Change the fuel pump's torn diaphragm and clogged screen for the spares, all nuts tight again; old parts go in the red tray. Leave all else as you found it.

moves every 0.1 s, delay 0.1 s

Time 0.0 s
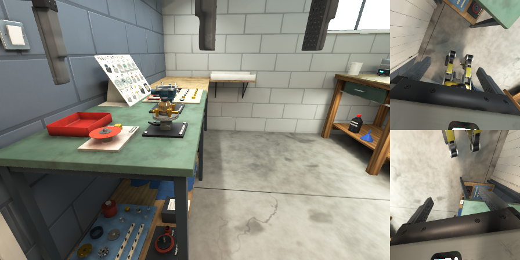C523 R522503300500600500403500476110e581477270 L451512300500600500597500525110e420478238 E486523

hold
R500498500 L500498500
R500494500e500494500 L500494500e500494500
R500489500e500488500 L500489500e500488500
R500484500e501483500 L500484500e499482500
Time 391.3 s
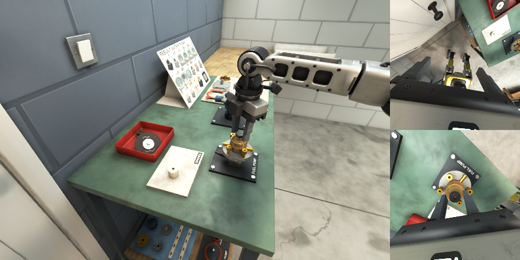C536 R539589359500600500550500414038e596534314 L438507289500600500590500543110e418473222 E475536

R500499500
R500491500
R500482500
R501474500
R504469500
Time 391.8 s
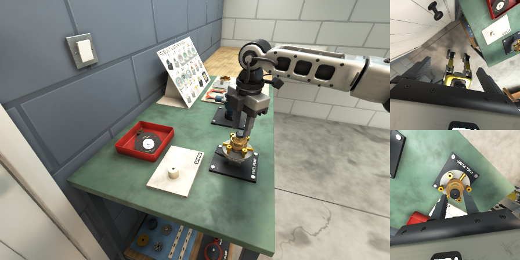C536 R539583358500600500550500414038e596533314 L438507289500600500590500543110e418473222 E475536

R514467500
R525467500
R535469499
R541472498
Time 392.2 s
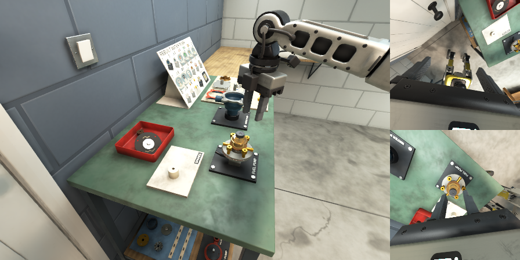C536 R545571359500600500550500414038e598530312 L438507289500600500591500543110e418473222 E475536

R543474499
R541476499
R535480499
R528484499
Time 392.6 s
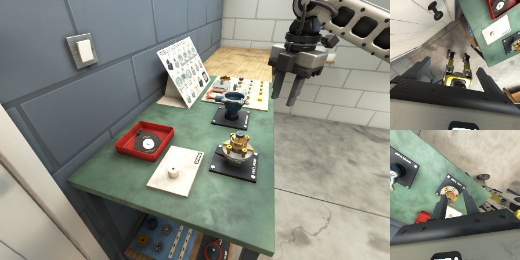C536 R564558358499600500551501414038e606529305 L438507289500600500590500543110e418473222 E475536

R520488500
R513492500
hold
R501499500
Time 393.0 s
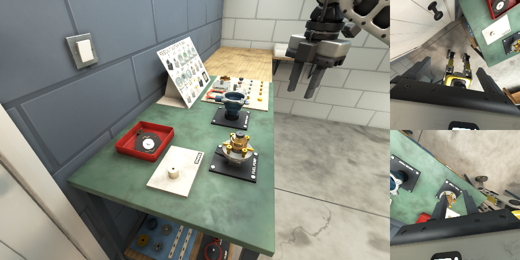C536 R572553358499600500551500414038e608528303 L438507289500600500590500543110e418473222 E475536

hold
hold
hold
hold
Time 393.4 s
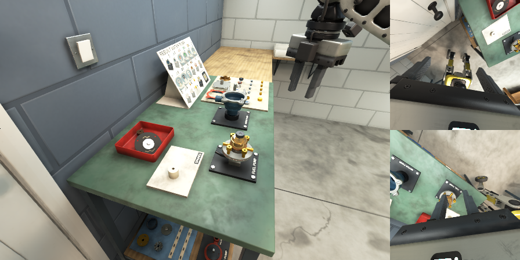C536 R572553358500600500550500414038e608528303 L438507289500600500590500543110e418473222 E475536

hold
hold
hold
hold
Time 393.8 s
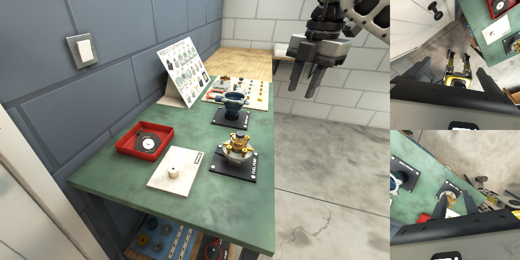C536 R572553358500600500550500414038e608528303 L438507289500600500590500543110e418473222 E475536

done
